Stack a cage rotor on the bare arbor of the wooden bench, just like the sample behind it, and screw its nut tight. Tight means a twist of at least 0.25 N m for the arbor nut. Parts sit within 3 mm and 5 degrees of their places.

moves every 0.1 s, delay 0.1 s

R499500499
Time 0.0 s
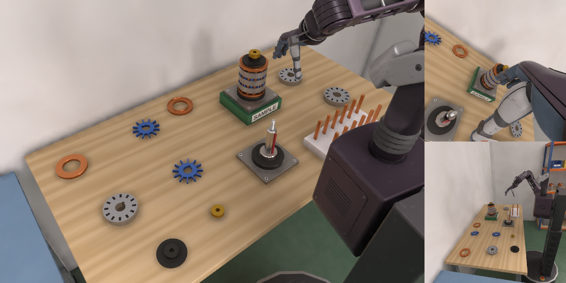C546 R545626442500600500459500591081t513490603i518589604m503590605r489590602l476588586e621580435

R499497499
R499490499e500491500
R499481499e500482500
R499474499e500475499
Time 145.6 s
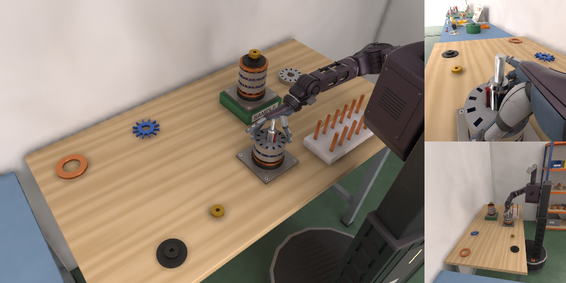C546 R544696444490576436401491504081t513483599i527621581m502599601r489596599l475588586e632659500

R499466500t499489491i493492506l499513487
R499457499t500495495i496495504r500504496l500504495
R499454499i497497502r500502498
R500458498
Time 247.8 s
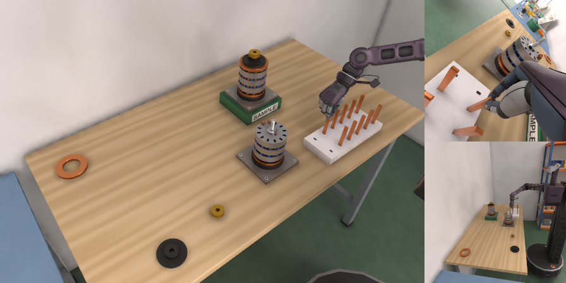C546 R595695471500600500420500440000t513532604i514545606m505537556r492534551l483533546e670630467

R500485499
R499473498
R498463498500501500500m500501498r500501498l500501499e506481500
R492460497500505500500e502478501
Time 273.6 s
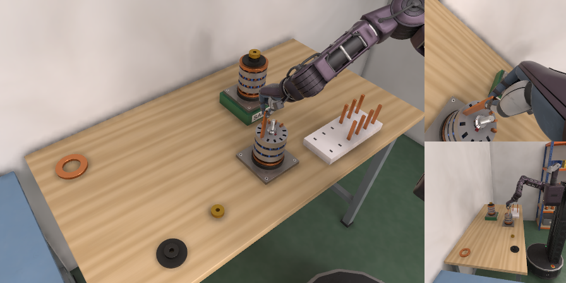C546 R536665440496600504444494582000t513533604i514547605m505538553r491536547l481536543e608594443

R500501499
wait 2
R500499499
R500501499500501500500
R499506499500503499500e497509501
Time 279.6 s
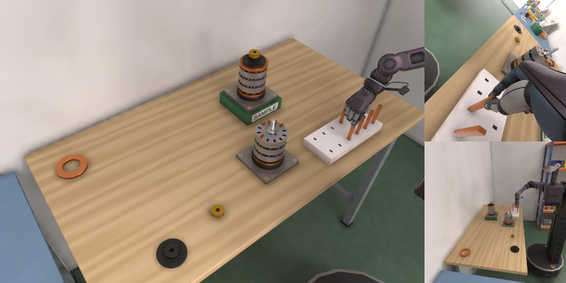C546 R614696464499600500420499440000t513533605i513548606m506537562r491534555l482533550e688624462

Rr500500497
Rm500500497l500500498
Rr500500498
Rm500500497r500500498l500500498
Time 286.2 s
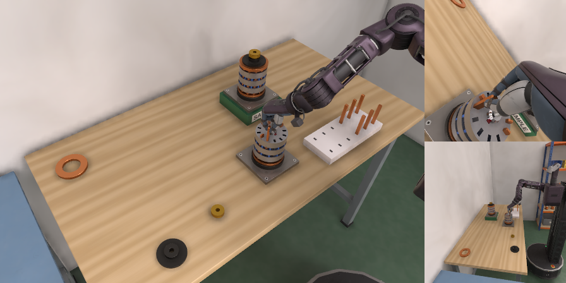C546 R540679437497600504418495557000t514533604i514547605m506538553r492536547l482535543e614607452

R500514501e502518504
R500507500e501510502
hold
hold
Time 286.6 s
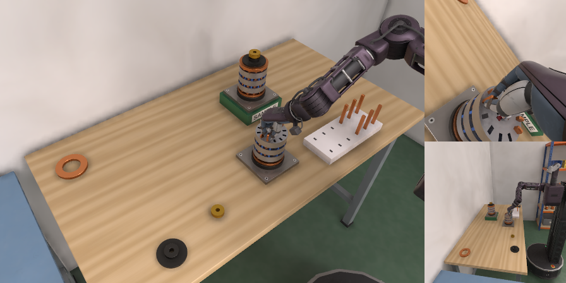C546 R540685437497600504418495557000t514533605i514546605m506538553r492536547l482535543e614614454

hold
R500500501t502507498i501494498
Rt499500500i500499500
R500498501t500498500i500502500
R500494500t500496500i499504500
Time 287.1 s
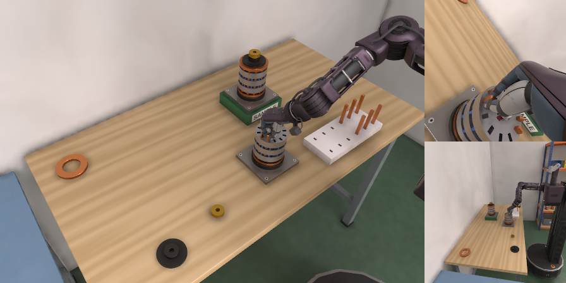C546 R540685437497600504418495557000t514531605i514547605m506538553r492536547l482535543e614614454

R500485499t500493500i499507500m500500502r500500501l500500501
R502478499500499500500t499493499m500500503r500497503l501497503
R509471504500496500500t499496499i500503500m500499503r500498505l500499503
R518468511500491499500m500499506r500499503l500499505
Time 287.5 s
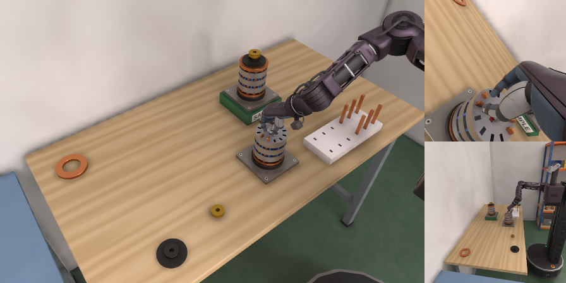C546 R540679438497600504418495556008t513525605i513554605m506538555r492534549l482534545e615612454

R531471519499485499500m500500504r500500502l500500504e546475519
R541477525499480499500m500501503r500500502e559478521
R548483529499477499500m500500502l501499502e565483519
R550487530499476499500r500500502l500500501e566487514
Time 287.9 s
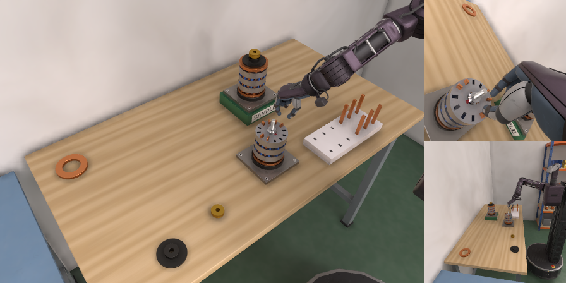C546 R552669446497600503408496538009t513524604i513554605m506537560r492534553l482533549e631603461

R550493530499475498500r500500502l500500501e562489508
R550497530499475498500m499500502e558496504
R550499531500475499500
R550499532500475499500m500500501r500500501
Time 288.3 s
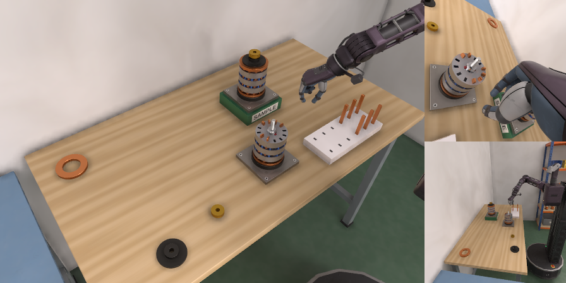C546 R572666458498600501400498506008t513524604i513554605m505537562r492534555l482533550e655599465

R550501531499475499500
R548504529499475499500
R545513527499477499500
R542522526500478498500e520525498
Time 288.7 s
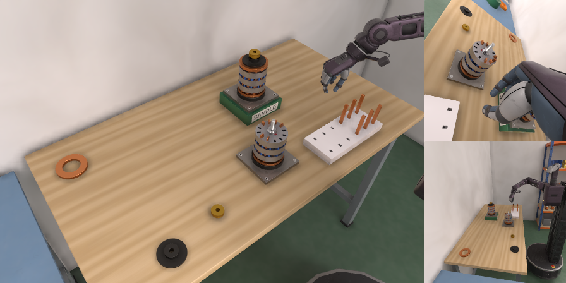C546 R591667471498600500404498473008t513524604i513554605m506537562r492534555l482533550e675609466

R539532524500480498500e511522499
R536537522500482499500e506522500
R533539519500484499500e502521500
R528537516501486499500
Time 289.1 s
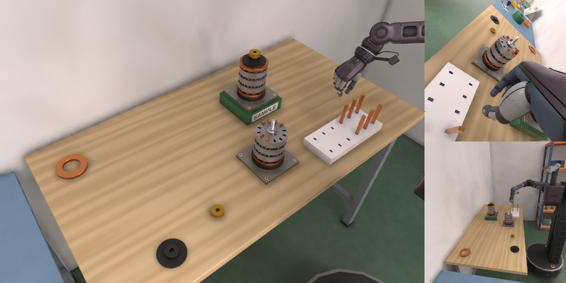C546 R606680481499600499414499449008t513524604i513554605m506537562r492534555l482533550e681618465

R518532510501491499500
R509527505501495499500
R502521501
R500515499
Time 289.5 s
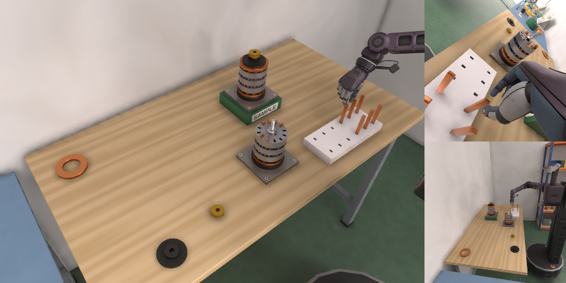C546 R613692485500600500420500440008t513524604i513554605m506537562r492534555l482533550e680625465

R499508498
hold
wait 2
Rt500504500i500497500
hold
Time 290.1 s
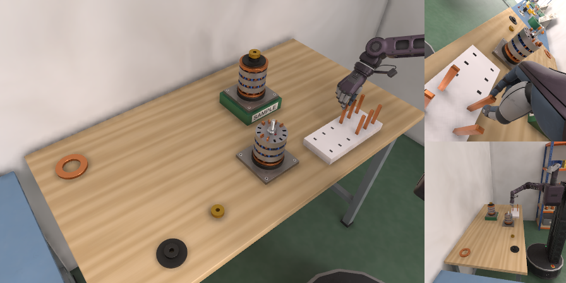C546 R613695485501600500420501440008t513524604i513554605m506537562r492534555l482533550e679627465

Ri500497500
Rt500503500i500496500
hold
Rt499503500i500496500
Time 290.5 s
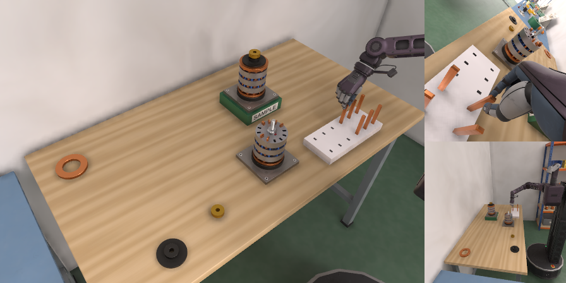C546 R613695485501600500420501440003t513528604i513550605m506537562r492534555l482533550e679627465

Ri501496500
Rt500503500i501496500
Rt501500500i500499500
Rt501505498i501495498m500500499r500500499l500500499
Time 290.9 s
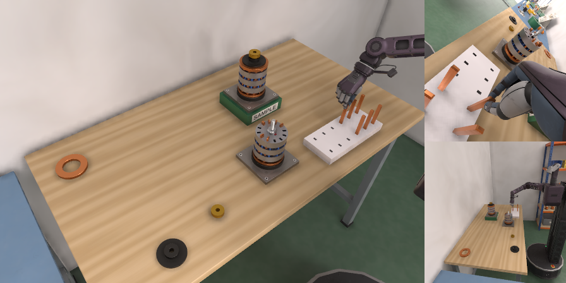C546 R613695485501600500420501440000t512530604i514547606m506537562r492534555l482533550e679627465

Rt501511496i501490495m500500497r500500497l501500498
Rt501513495i502487494
Ri502488495m500500497l501500498
Rm500500497r500500498l500500498
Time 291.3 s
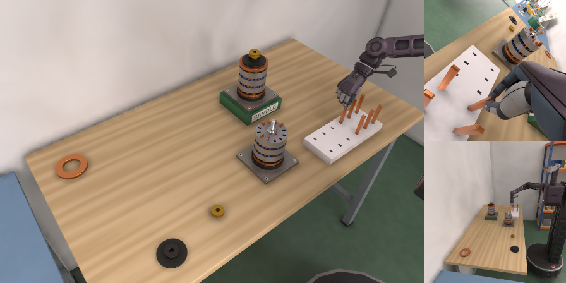C546 R613695485501600500420501440000t513531604i514545605m506537560r492534553l482533549e679627465

Rr500500498
Rm500500497r500500498l500500498
hold
R500498499m500500498r500500498l500501498
R500493499m500500498r500500498
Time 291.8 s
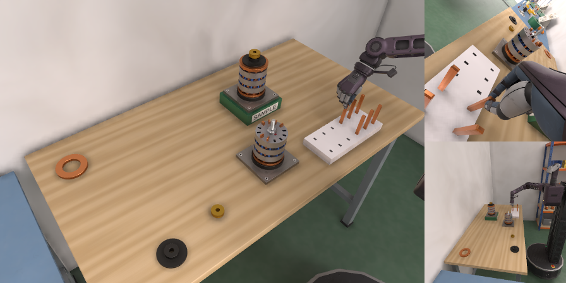C546 R613695485501600500420501440000t513532604i514545605m506537556r492534551l482533546e679627465

R500485499
R500474499m500501498r500501498l500501498
R500463499e507483499
R499451499e507479498
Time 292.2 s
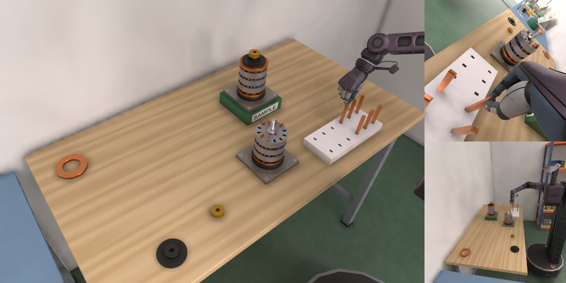C546 R613690485501600500420501440000t513532604i514545605m506537554r492534548l482534544e680625465

R499444498e506477498
R499440498r499501500e506477497
R500440499e504478497
R500440499e500478498
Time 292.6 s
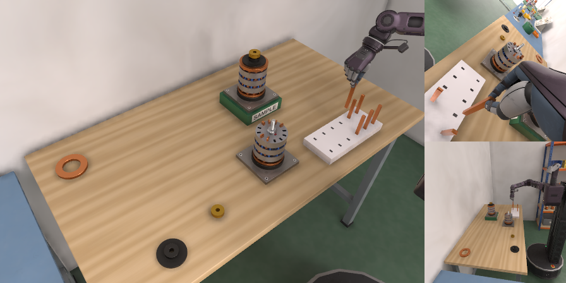C546 R613670485500600501420501440000t512532603i514545605m506538553r492535547l482535543e683616464

R499442498e498479498
R493447494499502500500e496480498
R485457489499504500500e493483499
R471473479499506500500e490486500
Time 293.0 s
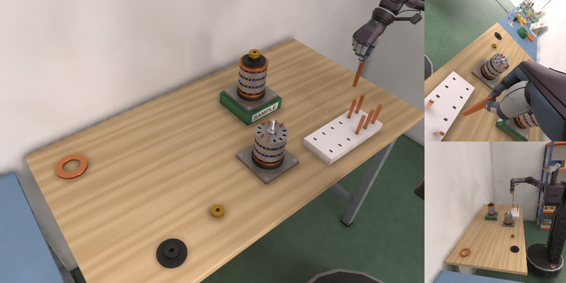C546 R612647484500600500420500441000t512532603i514545605m506538553r491535547l482535543e683608463

R459487471500509501500e487490502
R452496466500511501500e482490503
R450499465499512502500e481489502
R450500464499512502500
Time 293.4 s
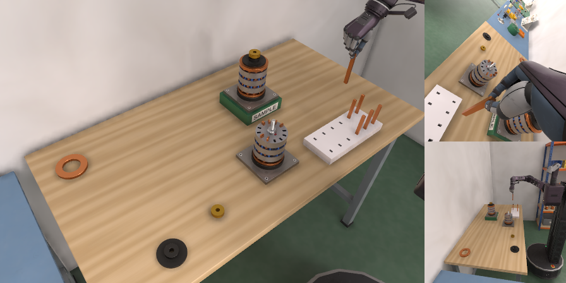C546 R598640475500600500414500450000t512532603i514545605m506538553r491535547l482535543e678603464

R449500464499512502500
R449500464500512502500
R449500464500512502500e463480497
R449500464500512502500e460477493
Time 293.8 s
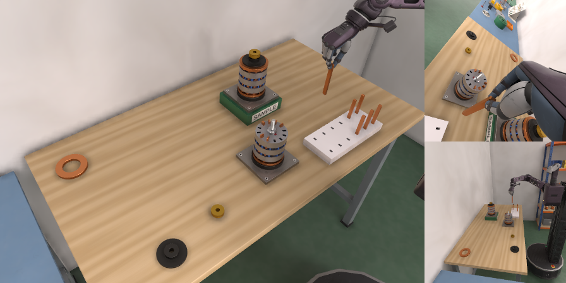C546 R579640461498600499407498464000t512532603i514545605m506538553r491535547l482535543e666597464

R450499464499512502500e456475489
R449500463499512502500
R451501465500512502500
R456507468500511502500
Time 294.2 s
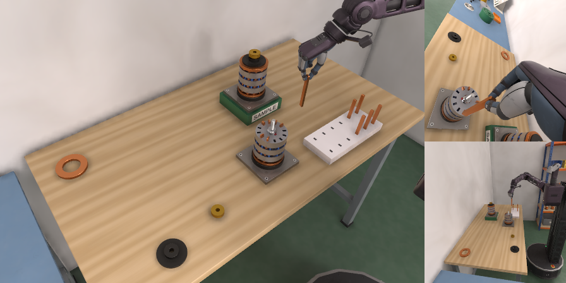C546 R560640447497600498402496480000t512532603i514545605m506538553r491535547l482535543e649588460

R463515474500509502500e460486480
R477529483500506502500e468495486
R489540492t503512496r500501499e476502492
R497540497e484508498
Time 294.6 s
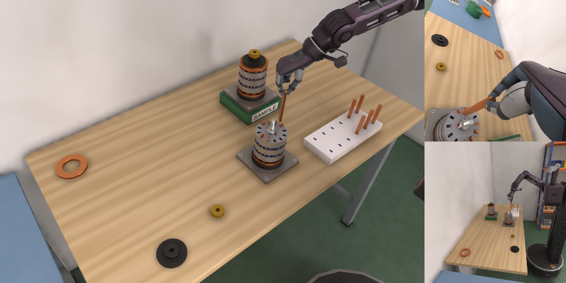C546 R545646437495600498400495492000t512532603i514545605m506538553r491535547l482535543e633583453

R500533499500500500500e489511501
R500522499e494511503
R500514498e497510504
R500507498e499506503
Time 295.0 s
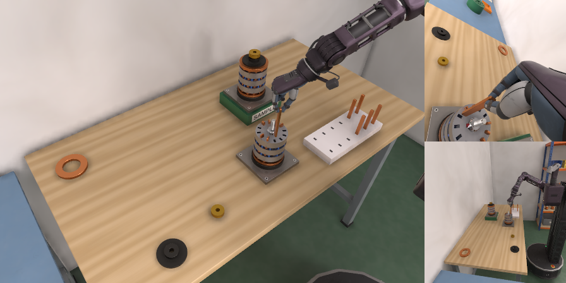C546 R544659437495600498400494493000t513532604i514546605m506538553r491536547l482535543e628587453

hold
hold
hold
hold
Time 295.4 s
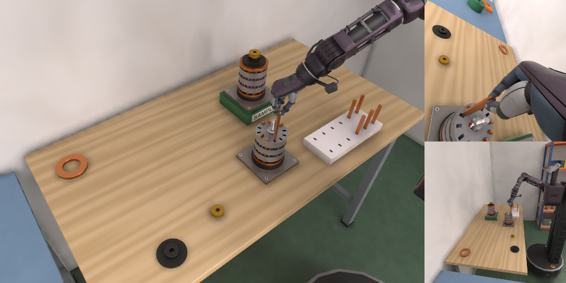C546 R544661437494600498400494493000t513532604i514546605m506538553r491536547l482535543e628588454

R500501500
R500502500
R500503499e501505503
R500503498e501507504
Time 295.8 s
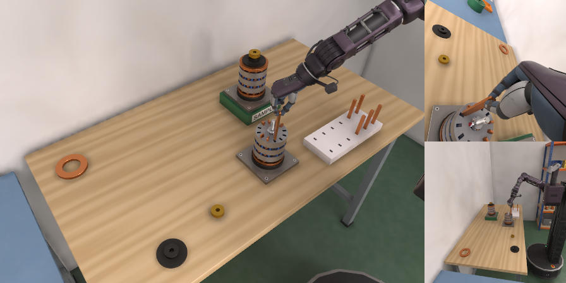C546 R545662437494600498400494493000t513532604i514546605m506538553r491536547l482535543e628589454

R500503498e502508505
R500502499e501507504
R500502499
R500502499
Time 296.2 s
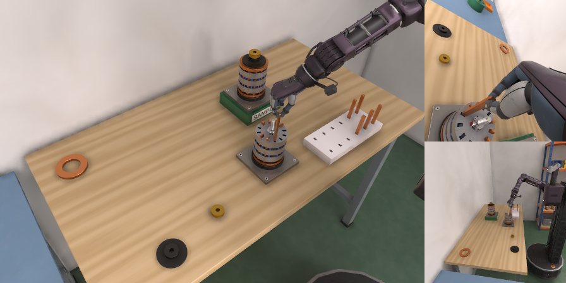C546 R545663437494600498400494493000t513532604i514546605m506538553r491536547l482535543e628591455

R500502498
R500502498
R500503498501501500500
hold
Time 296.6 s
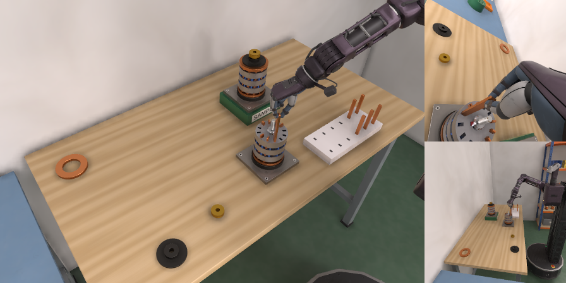C546 R545664437494600498400494493000t513532604i514546605m506538553r491536547l482535543e628592456

R500501498500501500500
hold
hold
hold
R499504499501501500500
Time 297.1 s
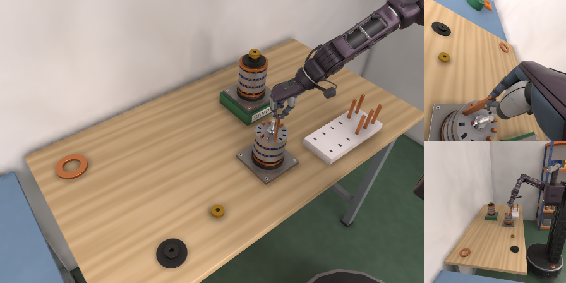C546 R545665437494600498400494494000t513532604i514546605m506538553r491536547l482535543e627592455

R499509498501502499500
R499517498501503499500
R499521498
R500526498
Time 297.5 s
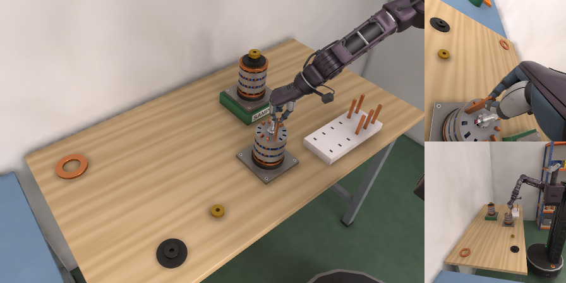C546 R544670437495600500400495497000t513532604i514546605m506538553r491536547l482535543e626594455

R500528499
R500528499
R500524499e496519503
R500518499
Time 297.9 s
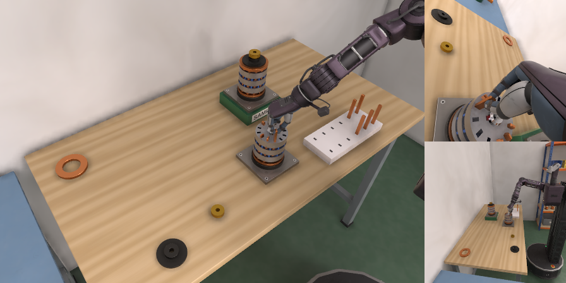C546 R544680437495600499400495497000t513532604i514546605m506538553r491536547l482535543e624602457

R500512499
hold
R500502499
hold
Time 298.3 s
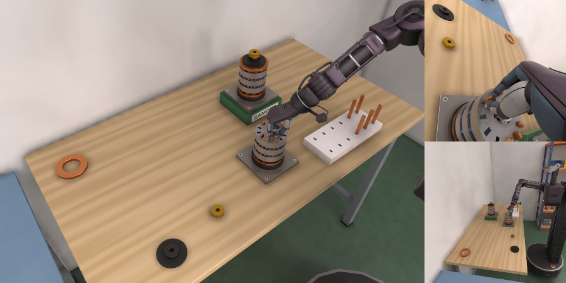C546 R544685437495600500400495497000t513532604i514545605m506538553r491536547l482535543e623607458

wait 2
Rt500506498i501494498
R500498499t499500500i500499500
R500497499t500498500i500502500
R500494499t500496500i499504500
R500487499t500495500i499507500m500500502r500500501l500500501
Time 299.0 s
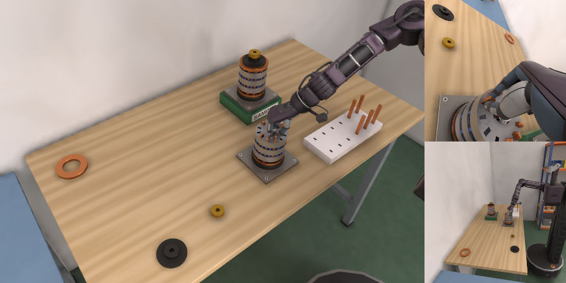C546 R544684437495600500400495497000t513530604i514547605m506538553r491536547l482535543e623607458

R502479499t500495500m500499505r500497503l501498502
R509471502500498500500m500499504r500498505l500498504
R519468506500496500500i500502500m500498504r500499503l500499503e525479505
R532472512500493499500m500499503r500500502l500500502e541489513
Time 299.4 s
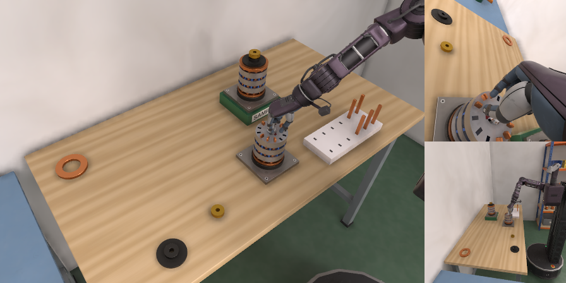C546 R545677437495600500400495496007t513525604i513553605m506537557r492534550l482533545e625600457

R544478517500490499500m500499503r500501503l501500501e552495516
R550484519500488499500l500500501
R553488520500488499500m500500502r500501503l500500501
R554493520500488498500r500500502l500500501
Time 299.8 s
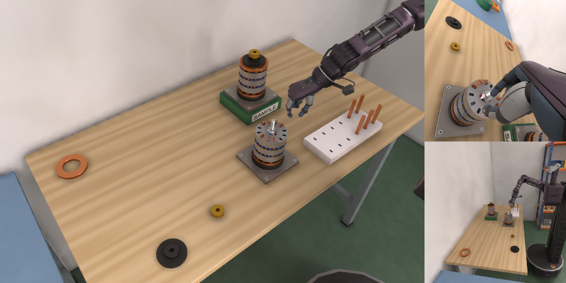C546 R560668444495600499401495485008t513525604i513554605m506536560r492534553l482533547e644596463

R555497521500488498500t500500501l501500501
R555500521500487498500m499501501r500499501l501500501
R555501522500487498500l500500501e556522497
R556502521500487498500l500500502e551520493
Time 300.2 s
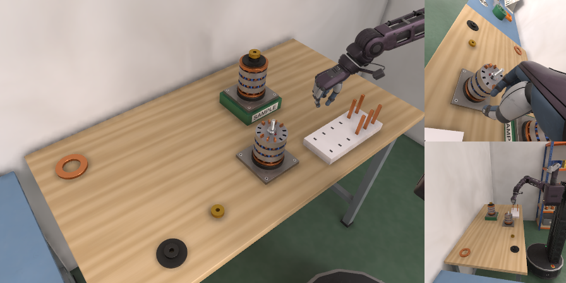C546 R582666453497600499405497469008t513524605i513554605m506536562r492534555l482533548e668604466

R554504521501488498500e546517490
R550513519501488498500e538519490
R546524518500489498500e529519491
R541534517500490498500
